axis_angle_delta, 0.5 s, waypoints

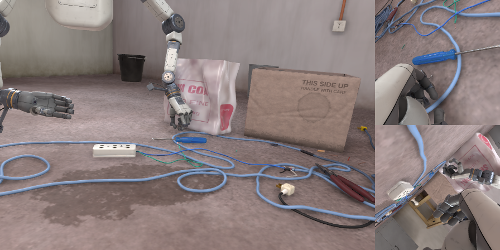R 391 -26 122, 74 67 3, -64 72 -28, 50, tips 15 14 124, 21 79 125, 4 79 125, -12 80 122, -27 82 109. L 223 387 16, 0 0 -100, -90 -43 0, 7, tips 18 -31 106, 18 -62 107, 6 -44 74, -10 -40 66, -21 -39 60. Camera 1246 157 329, -93 25 -26, 24 97 7

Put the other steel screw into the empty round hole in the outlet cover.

right position: 0.0 0.0 0.0; gripper: 5.0; thumb: 0.0 0.0 0.0; index: 0.0 0.0 0.0; middle: 0.0 0.0 0.0; ring: 0.0 0.0 0.0
left position: 6.2 3.5 -0.5; gripper: 0.7; thumb: 0.0 0.0 0.0; index: 0.0 0.0 0.0; middle: 0.0 0.1 -0.1; ring: 0.0 0.0 -0.1; little: 0.0 0.0 0.0
